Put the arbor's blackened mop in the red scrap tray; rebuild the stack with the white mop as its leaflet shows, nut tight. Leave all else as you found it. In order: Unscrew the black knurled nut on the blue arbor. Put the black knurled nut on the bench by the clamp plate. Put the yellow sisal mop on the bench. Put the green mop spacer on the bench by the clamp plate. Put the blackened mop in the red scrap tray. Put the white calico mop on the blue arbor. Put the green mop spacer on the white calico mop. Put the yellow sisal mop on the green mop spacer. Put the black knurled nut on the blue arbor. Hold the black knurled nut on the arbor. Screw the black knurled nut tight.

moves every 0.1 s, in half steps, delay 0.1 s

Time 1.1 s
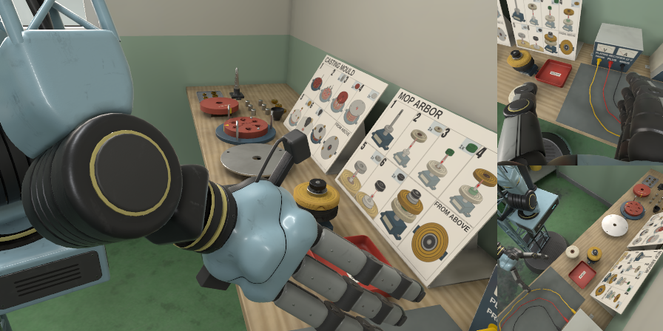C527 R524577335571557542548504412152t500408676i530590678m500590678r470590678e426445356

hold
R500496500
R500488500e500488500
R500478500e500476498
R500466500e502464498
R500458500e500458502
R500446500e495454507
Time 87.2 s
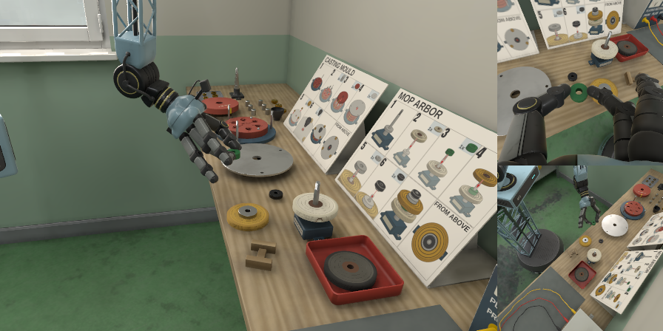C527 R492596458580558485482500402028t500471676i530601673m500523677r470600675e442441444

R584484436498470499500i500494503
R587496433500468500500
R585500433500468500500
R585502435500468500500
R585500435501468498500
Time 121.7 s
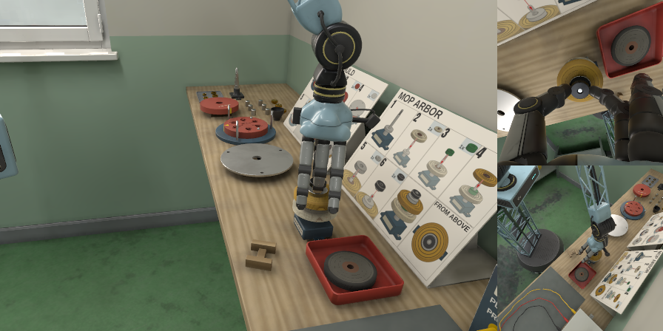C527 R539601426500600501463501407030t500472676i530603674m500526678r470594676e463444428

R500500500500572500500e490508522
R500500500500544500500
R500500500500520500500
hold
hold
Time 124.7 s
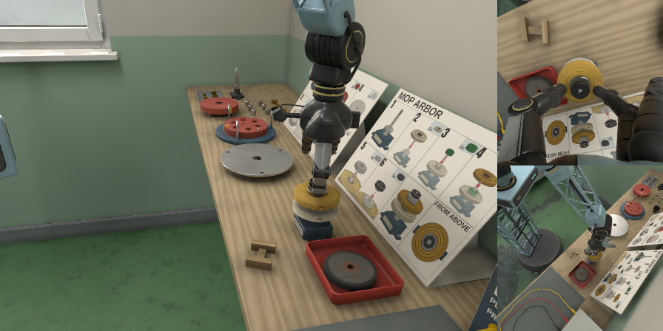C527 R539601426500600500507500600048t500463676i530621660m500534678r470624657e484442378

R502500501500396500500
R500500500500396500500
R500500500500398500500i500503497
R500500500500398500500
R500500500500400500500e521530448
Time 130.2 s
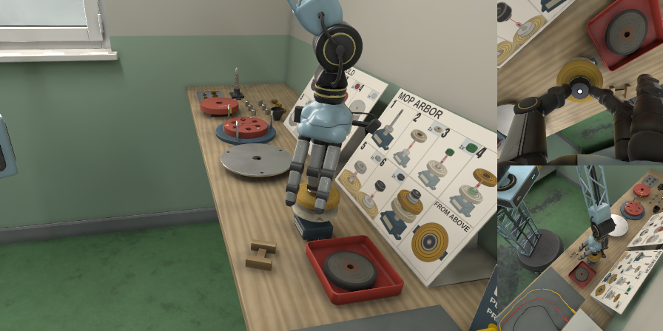C527 R539602426500600500444500417029t500473675i530607671m500525678r470595676e464445428

R500500500500528500500
hold
hold
R500500500500496500500t500507498m500488496
R500500500500490500500t500503499m500495498
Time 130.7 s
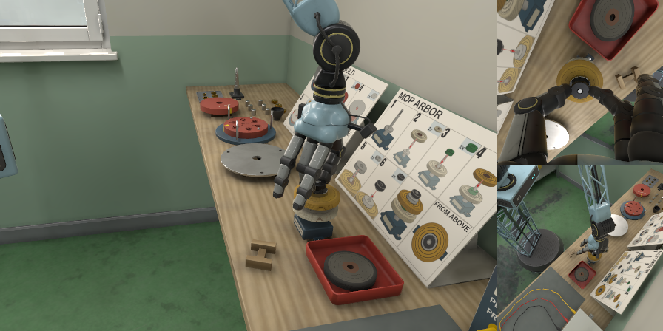C527 R539602426500600500430500428029t500473675i530607671m500525678r470595676e463445430

R500500500500480500500t500499500m500500501
R500500500500464500500m500501500
R498500499500436500500t500499500
R498500499500410500500t500499500m500500499
R501500498500396500500t500498500m500501500
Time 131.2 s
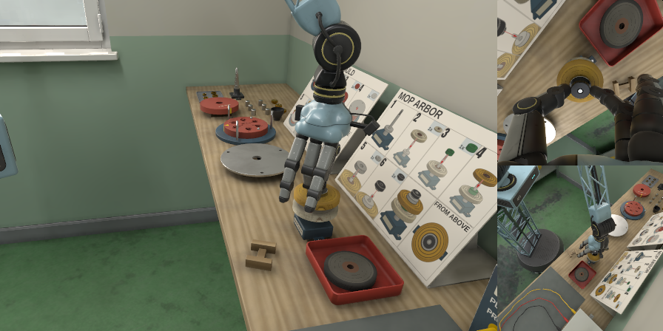C527 R539602426500600500460500408033t500471676i530607671m500527678r470595676e465443425

R500498500500392500500t500494500i500504497m500506500r500507497
R500498500502390501500t500491500i500510493m500507500r500517491
R498500499502390501500t500493500i500510493m500506500r500520488
R501500498502388501500t500497500i500510492r500519487
R500500500500386500500i500507494r500512491
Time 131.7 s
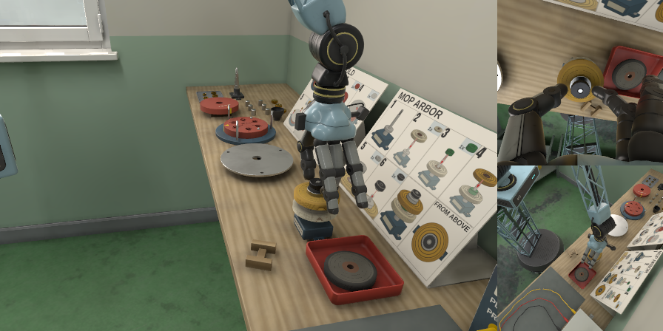C527 R539602426500600500554500416047t500463676i530616665m500533678r470612667e471440411

R500498500500384500500r500509492
R500500500502384501500r500505495
R501500498502386501500i500505496r500504497e526498433
R501500498502386501500i500505496
R500500500500386500500i500505496
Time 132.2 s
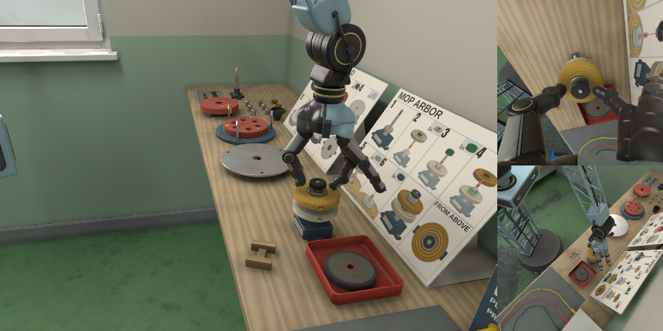C527 R539602426500600500600500494048t500463676i530618663m500534678r470623658e476439400

R500500500500386500500i500504496
R500500500500386500500i500503497
R501500498502388501500i500503497
R498500499502390501500i500505496
R500500500500390500500
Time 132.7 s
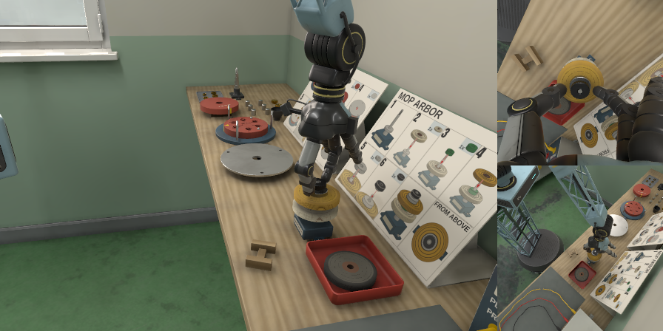C527 R539602426500600500548500588048t500463676i530621660m500534678r470624657e483441383

R500500500500392500500i500503497
R500500500500394500500
R501500498500396500500e523522442
R500500500500396500500
R500500500500396500500
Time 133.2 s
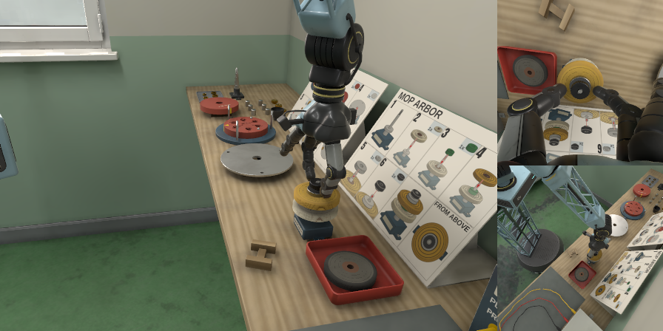C527 R539602426501600500454500589048t500463676i530625657m500534678r470624657e488446369

R500500500500396500500
R500500500500398500500
R500500500499402502500
R500500500500404500500
R499502502500404500500t500503500m500498500e517532453
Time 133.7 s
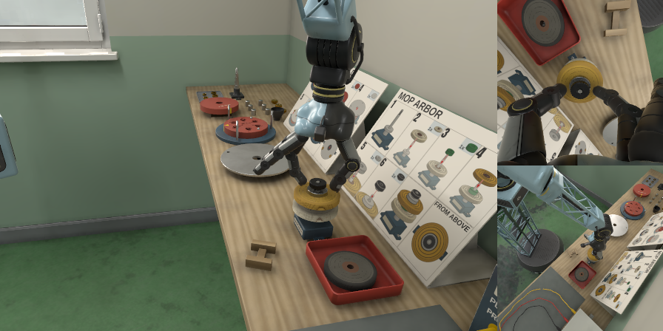C527 R539602426500600500401500517048t500463676i530625657m500534678r470624657e492452357

R498500499500406500500t500502500i500499501m500496500e520542443
R500500500500408500500t500501500i500500501m500499500e523554436
R500500500502408501500t500501500m500499500
R500502500502408501500
R500500500500416500500t500503500m500497500e510530472
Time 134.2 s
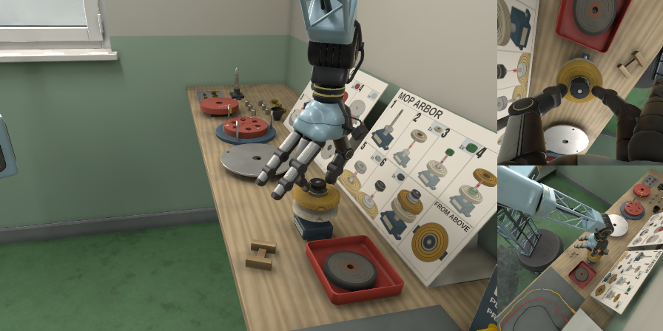C527 R539602426500600501422500437044t500465676i530625657m500532678r470624657e497463344

R499502502500436500500t500506500m500494500
R500500500500456500500t500509500i500501499m500491500e512542466
R500500500500476500500t500510500m500495500e510542465
Rt500505500m500501500
Rt500501499i500501499m500496498
